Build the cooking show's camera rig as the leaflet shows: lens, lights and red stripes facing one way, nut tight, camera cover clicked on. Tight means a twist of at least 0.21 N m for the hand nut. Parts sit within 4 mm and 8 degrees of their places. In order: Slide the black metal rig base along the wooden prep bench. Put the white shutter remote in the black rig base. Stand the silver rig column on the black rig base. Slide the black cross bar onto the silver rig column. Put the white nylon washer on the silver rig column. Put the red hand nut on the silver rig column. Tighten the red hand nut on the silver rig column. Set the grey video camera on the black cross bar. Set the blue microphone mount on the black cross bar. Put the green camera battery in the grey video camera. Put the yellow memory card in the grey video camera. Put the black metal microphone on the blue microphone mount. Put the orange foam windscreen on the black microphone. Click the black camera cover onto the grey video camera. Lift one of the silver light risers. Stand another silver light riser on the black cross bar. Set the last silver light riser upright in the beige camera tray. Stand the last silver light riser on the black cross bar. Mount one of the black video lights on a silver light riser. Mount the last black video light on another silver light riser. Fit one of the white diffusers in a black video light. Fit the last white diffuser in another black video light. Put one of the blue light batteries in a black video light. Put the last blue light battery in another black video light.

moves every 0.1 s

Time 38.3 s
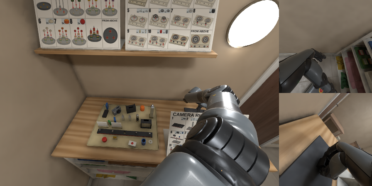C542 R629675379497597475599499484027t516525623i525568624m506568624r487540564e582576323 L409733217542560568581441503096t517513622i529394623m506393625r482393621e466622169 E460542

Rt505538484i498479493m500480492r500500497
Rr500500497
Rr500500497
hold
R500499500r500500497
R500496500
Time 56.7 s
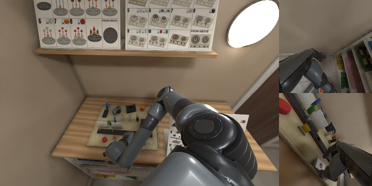C542 R490677326542590506507490599026t517517624i526573625m506544575r487540567e534587335 L409733217542560568581441503096t517513622i529394623m506393625r482393621e466622169 E460542

R499501505
R499502505t500503500
R500503506t500505500
R500504506
R500504506t502509499
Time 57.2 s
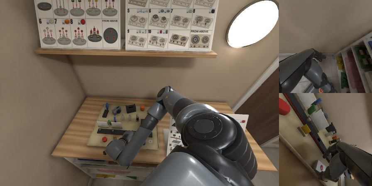C542 R489678328542590505507491599031t514512624i526573625m506544575r487540567e534587335 L409733217542560568581441502096t517513622i529394623m506393625r482393621e466622170 E460542

Rt503511499
R502503504t505513499
Rt505515499
Rt506516499
R501503504t506517498
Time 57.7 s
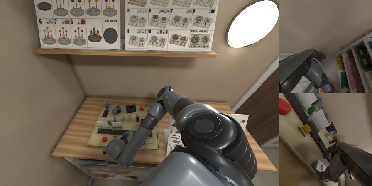C542 R489678328542590505507491599030t514513624i526573625m506544575r487540567e534587335 L409733217542560568581441502096t517513622i529394623m506393625r482393621e466622170 E460542

Rt507517498
Rt507518498
Rt507517498
Rt507516498
hold
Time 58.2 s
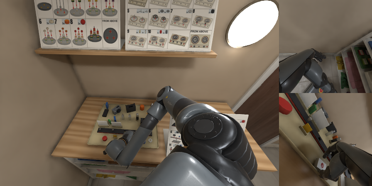C542 R489678328542590505507492599024t515518623i526573625m506544575r487540567e534587335 L409733218542560568581441502096t517513622i529394623m506393625r482393621e466622170 E460542

Rt508515498
hold
hold
hold
R500501504
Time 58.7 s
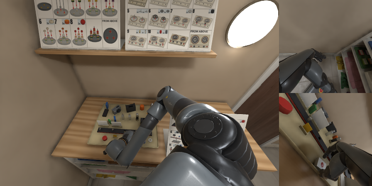C542 R489678328542590505507492599022t517520624i526573625m506544575r487540567e534587335 L409733218542560568581441502096t517513622i529394623m506393625r482393621e466622170 E460542

R500498503
R500493503t506512498
R500489502
R500486501t501507498
R501486499t496492501
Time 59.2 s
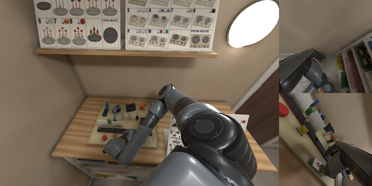C542 R490673327542590506507490599011t523531622i526573625m506544575r487540567e536585335 L409733217542560568581441503096t517513622i529394623m506393625r482393621e466622169 E460542

R500488500t494488502
R500493500
R500497500
hold
hold
Rt500499500
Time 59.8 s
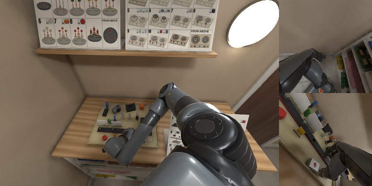C542 R490670328542590506507490599023t517520624i526573625m506544575r487540567e537583336 L409733217542560568581441503096t517513622i529394623m506393625r482393621e466622169 E460542

hold
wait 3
R499500500e507508496
Re516519491
Re520524487
Re520524485
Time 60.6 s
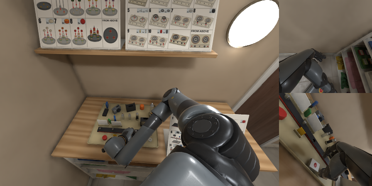C542 R490670328543590506507491599023t517519624i526573625m506544575r487540567e542590333 L409733217542560568581441503096t517513622i529394623m506393625r482393621e466622169 E460542

R500500500e519524483
Re517524481
R500500500e516523480
Re512517484
hold
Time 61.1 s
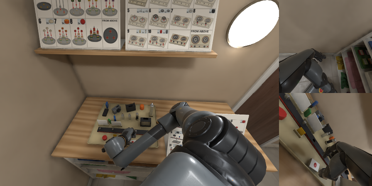C542 R490670327543590505507491599023t517519624i526573625m506544575r487540567e550602323 L409733217542560568581441503096t517513622i529394623m506393625r482393621e466622169 E460542

hold
hold
R495498505500498500500t500496500i500503500
R490497510500495500500t500491500i501509500
R487495514500491500500t500490500i501510500
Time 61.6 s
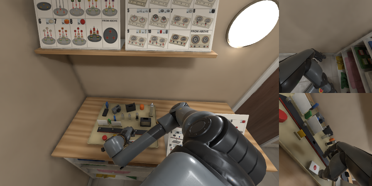C542 R488670329543590507505491599026t517517624i526575625m506544575r487540567e550601324 L409733217542560568581441503096t517513622i529394623m506393625r482393621e466622169 E460542

R485494516500488500500t500493500
R485492517500485501500i500503500
R487492517500483501500
R488491517500482500500
R489491515500484500500
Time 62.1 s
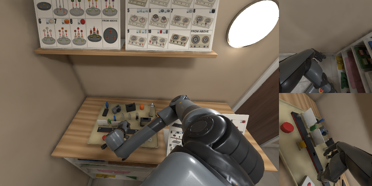C542 R480666339539590519475491596039t517509624i527584625m506544575r487540567e550594329 L409733217542560568581441503096t517513622i529394623m506393625r482393621e466622169 E460542

R493494509500490501500e502488507
R497498503
hold
hold
hold
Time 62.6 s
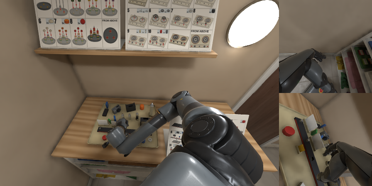C542 R478664342537590522467490594039t517509624i527584625m506544575r487540567e551591331 L409733217542560568581441503096t517513622i529394623m506393625r482393621e466622169 E460542

Re508514490
R499500500e514527479
Re516532472
Re514532469
R501500500e512531466
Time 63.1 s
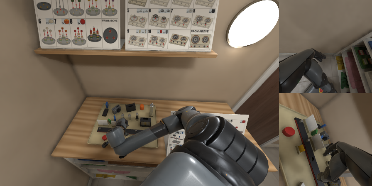C542 R478664342537590522467491594039t517509624i527584625m506544575r487540567e556603320 L409733217542560568581441503096t517513622i529394623m506393625r482393621e466622169 E460542

R500500501e509530464
R500500501e505529461
Re502527459
R500499500e499525457
R500499500e496523455
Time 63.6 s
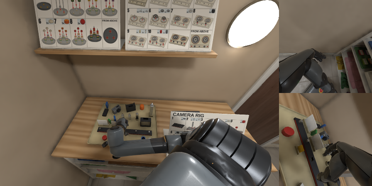C542 R478664342537590521466492594039t517509624i527584625m506544575r487540567e558619298 L409733217542560568581441503096t517513622i529394623m506393625r482393621e466622169 E460542

R500500501e492520453
R500500501501500501500e488517452
Re485514452
R501500500501500500500e487509464
Re493503483
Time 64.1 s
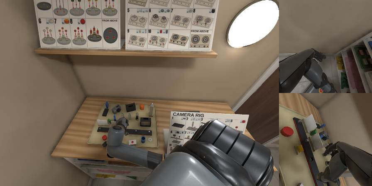C542 R478664342537590521466491594039t517509624i527584625m506544575r487540567e552627274 L409733217542560568581441503096t517513622i529394623m506393625r482393621e466622169 E460542

hold
hold
hold
R497498502500498500500
R494496504500495500500
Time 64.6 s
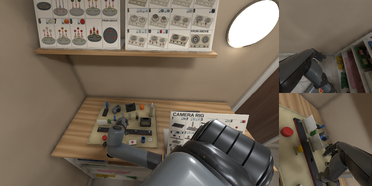C542 R477664343536590523464491593039t517509624i527584625m506544575r487540567e551627273 L409733217542560568581441503096t517513622i529394623m506393625r482393621e466622169 E460542

R493495507500491500500
R491495509500488500500
R490495509500485500500
R490495509500483500500
R490496509500482500500
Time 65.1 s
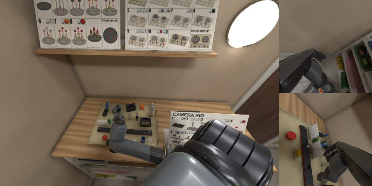C542 R472661347531590530444492582039t517509624i527584625m506544575r487540567e554626279 L409733217542560568581441503096t517513622i529394623m506393625r482393621e466622169 E460542

R491498509500482500500
R492499508500482500500
R494500507500482501500
R497500504500482501500
R501501500500482500500
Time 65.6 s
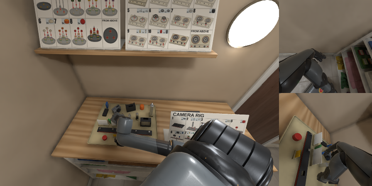C542 R468661351518590540417492555039t517509624i527584625m506544575r487540567e562622286 L409733217542560568581441503096t517513622i529394623m506393625r482393621e466622169 E460542

R509504491499482500500
R517507482499482500500e537482503
R524510475500482500500e542478498
R528512471500482500500e542475494
R528513468500483500500e539473492
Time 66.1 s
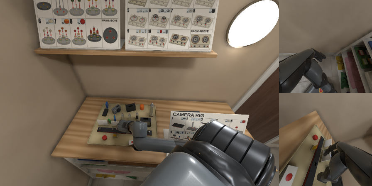C542 R479666340504590543403493524039t517509624i527584625m506544575r487540567e582612287 L409733217542560568581441502096t517513622i529394623m506393625r482393621e466622169 E460542

R527513468500484500500e534473492
R523514472500486500500
R518514478499489500500
R511512486499493500500
R506510493500496499500
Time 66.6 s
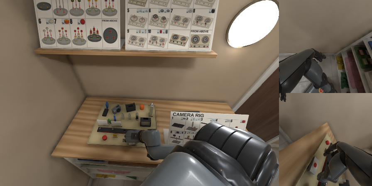C542 R488672328495590543400493504039t517509624i527584625m506544575r487540567e594601283 L409733217542560568581441502096t517513622i529394623m506393625r482393621e466622169 E460542

R503506497
R501504499
hold
R500501499
hold
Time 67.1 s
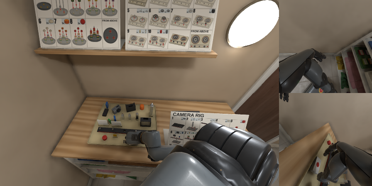C542 R489674327495590543400494503039t517509624i527584625m506544575r487540567e594601282 L409733217542560568581441503096t517513622i529394623m506393625r482393621e466622169 E460542

R501500500
hold
hold
hold
R501506501
R501513502
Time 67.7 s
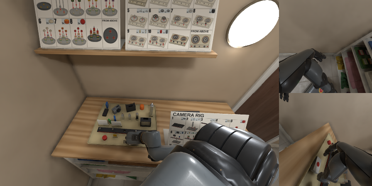C542 R489675327496590543400494503039t517509624i527584625m506544575r487540567e594602282 L409733217542560568581441503096t517513622i529394623m506393625r482393621e466622169 E460542

R500515501499499500500
R500514500
R501509500500500500500
R500502500
hold
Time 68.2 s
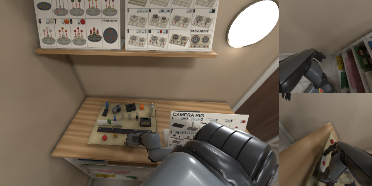C542 R489681327495590542400494502039t516509624i527584625m506544575r487540567e593604281 L409733217542560568581441503096t517513622i529394623m506393625r482393621e466622169 E460542

Rt501503500i500497500
Rt501505500i500495500
hold
Ri500495500
Ri500495500
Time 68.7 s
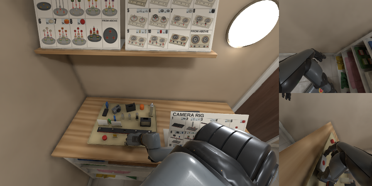C542 R489681327496590542400494502033t516512624i526579625m506544575r487540567e593604281 L409733217542560568581441503096t517513622i529394623m506393625r482393621e466622169 E460542

Rt501503500i500495500
Rt501504500i500495500
Rt501503500
Rt501510499i499490498m500500497r500500498
Rt502517498i499484496r500500497
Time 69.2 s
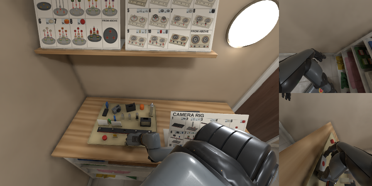C542 R489680327495590542400494502031t516513624i526575625m506544575r487540567e593604281 L409733217542560568581441503096t517513622i529394623m506393625r482393621e466622169 E460542

Rt502519497i499482495m500500497
Rt502520497i498481495m500500497r500500497
Rm500500497r500500497
R500499500t503520497m500500497r500500497
R500497500m500500497r500500497
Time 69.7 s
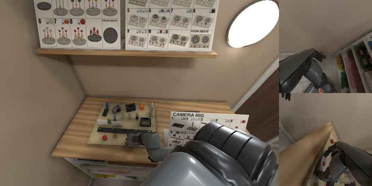C542 R489681327495590542400494502029t514514623i526574625m506544569r487540562e593604281 L409733217542560568581441503096t517513622i529394623m506393625r482393621e466622169 E460542

R500495501
R500493500t504520497m500500497r500501497
R500492500
R500494500m500500497r500501498
R500497500
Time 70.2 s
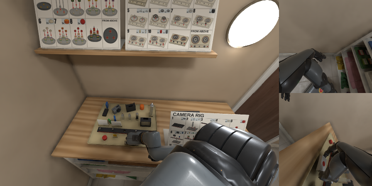C542 R490677327495590542400494502029t515514623i526574625m506544565r487541558e594602282 L409733217542560568581441503096t517513622i529394623m506393625r482393621e466622169 E460542

Rm500501498r500501499
hold
hold
R500500500500502500500
R499500501500504500500
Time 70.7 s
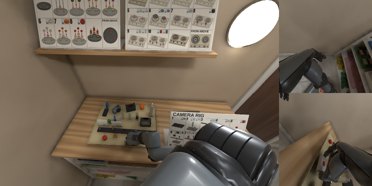C542 R489677327496590542400494504029t515514623i526574625m506545564r487542557e594602281 L409733217542560568581441503096t517513622i529394623m506393625r482393621e466622169 E460542

R499501503500506500500
R498502504500509500500
R497502504500512500500t505520497r500501499
R497502505500513500500
R497502505500514499500
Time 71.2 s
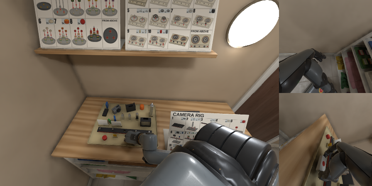C542 R488678330505591542403494524029t516514623i526574625m506545564r486543556e589609273 L409733217542560568581441503096t517513622i529394623m506393625r482393621e466622169 E460542

R497502506500515499500
R497503506500514500500
R497503505500512500500
R498503503501509500500
R498502503501507500500
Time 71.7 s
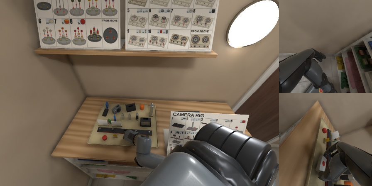C542 R487680332514591540411494545029t516514623i526574625m506545564r486543556e580617263 L409733217542560568581441503096t517513622i529394623m506393625r482393621e466622169 E460542

R499502502
R500501501500501500500
R500501500
hold
hold
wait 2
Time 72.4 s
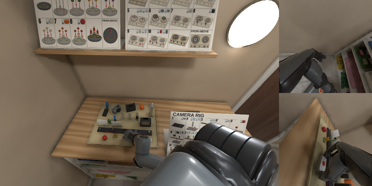C542 R487680332515591540412494547030t516513623i526574625m506545564r486543556e578618262 L409733217542560568581441503096t517513622i529394623m506393625r482393621e466622169 E460542

Rt502510499i499490498
Rt500499500i500499500
Ri500501500
Rt500499500i500502500
Rt500499500i500502500
Rt500498500i500502500
Rt501496500i501506500m500499504r500498504
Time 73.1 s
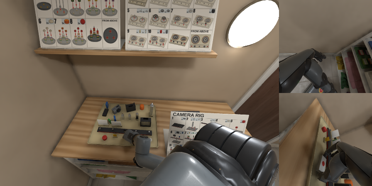C542 R487680332515591540412494547034t516511624i526577625m506545564r486543556e578618262 L409733217542560568581441503096t517513622i529394623m506393625r482393621e466622169 E460542

Rt501497500m500498507r500499505
Rt501500500m500498507r500499505
Rm500500506r500499506
R500496500m500501505
R500489500r500499504
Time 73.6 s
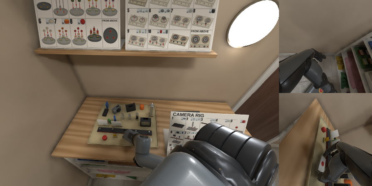C542 R487680332515591540412494547037t517510623i527582625m506544573r487541564e578618262 L409733217542560568581441503096t517513622i529394623m506393625r482393621e466622169 E460542

R498480503500501500500m500500502
R494473506
R485471514499503500500r500500501
R473476525499506500500
R464482532499508500500
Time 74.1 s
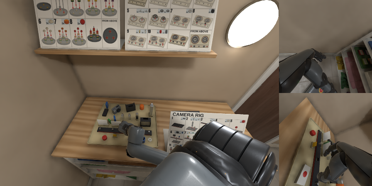C542 R480667339516591538415494552037t517510623i527582625m506544575r487541566e572621269 L409733217542560568581441503096t517513622i529394623m506393625r482393621e466622169 E460542

R460485534499509501500
R473491521499511501500
R497501498499513501500
R519510479499512502500e507500476
R531514471500509502500e523495469
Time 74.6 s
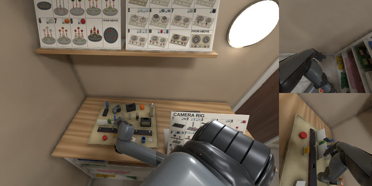C542 R475666342522592531428493570037t517510623i527582625m506544575r487541567e559626270 L409733217542560568581441503096t517513622i529394623m506393625r482393621e467622169 E460542

R534514472500507501500e526492469
R529513477500505500500
R520510483500503500500
R513507489499502500500
R508504494
